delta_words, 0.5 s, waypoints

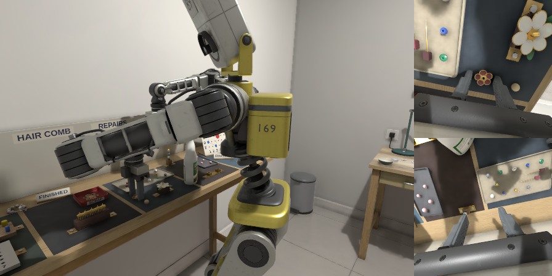R -209 258 1070, 0 100 0, -67 0 -74, 59. L -255 404 812, 0 100 1, 74 0 -67, 42. Base. Camera 417, 0 24 97, 100 0 0

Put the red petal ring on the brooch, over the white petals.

R right 0 L right 0 tipaway 0 close 6 B500500500
